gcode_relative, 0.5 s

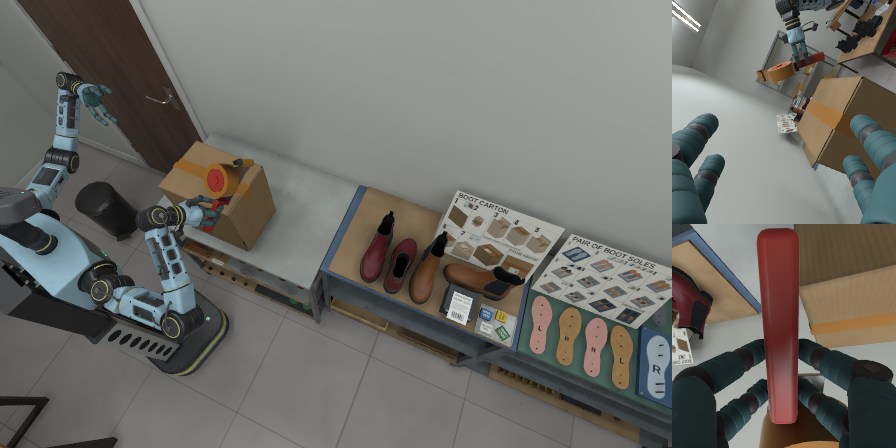R 457 -323 457, 72 -10 -69, 13 99 0, 15, tips 19 -17 130, 19 14 130, -19 15 130, -19 -16 130. L 520 271 517, 0 -100 0, -42 0 -91, 100, tips 18 58 131, 19 -58 131, -19 -58 131, -19 58 131. Base. Camera 233 -987 1482, 36 27 -89, 59 -81 0

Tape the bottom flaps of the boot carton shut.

T1 G91 G1 X0.2 Y-1.8 Z-0.5 A0.1 B0.0 C0.0 S0.0
T2 G91 G1 X0.2 Y-1.9 Z0.3 A0.0 B0.0 C0.0 S100.1
M100 (base) 29.6 -137.1 6.1
